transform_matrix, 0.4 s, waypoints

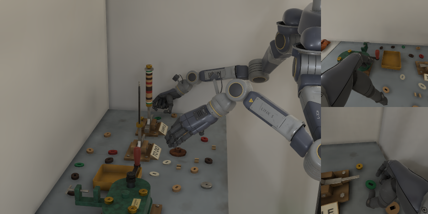R 623 -438 30, 27 43 -86, 84 -54 -1, 25, tips 16 19 107, 16 74 108, 6 44 74, -10 41 66, -21 39 60. L 453 248 220, 25 -43 -87, -87 -50 0, 96, tips 15 12 123, 21 -106 124, 4 -106 125, -13 -107 122, -28 -104 102. Base. Camera 369 1529 782, 12 -93 -34, -99 -13 1
right matrix: 0.468 0.843 0.265 0.623 0.724 -0.538 0.431 -0.438 0.506 -0.010 -0.862 0.030; gripper: 0.025; thumb: 0.016 0.019 0.107; index: 0.016 0.074 0.108; middle: 0.006 0.044 0.074; ring: -0.010 0.041 0.066; little: -0.021 0.039 0.060
left matrix: 0.430 -0.868 0.250 0.453 -0.753 -0.497 -0.431 0.248 0.498 -0.003 -0.867 0.220; gripper: 0.096; thumb: 0.015 0.012 0.123; index: 0.021 -0.106 0.124; middle: 0.004 -0.106 0.125; ring: -0.013 -0.107 0.122; little: -0.028 -0.104 0.102
base: 0.000 0.000 0.000

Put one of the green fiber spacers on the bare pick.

right matrix: 0.472 0.840 0.267 0.625 0.727 -0.543 0.421 -0.445 0.498 -0.004 -0.867 0.027; ring: -0.010 0.041 0.065
left matrix: 0.429 -0.868 0.251 0.453 -0.752 -0.497 -0.432 0.248 0.500 -0.003 -0.866 0.220
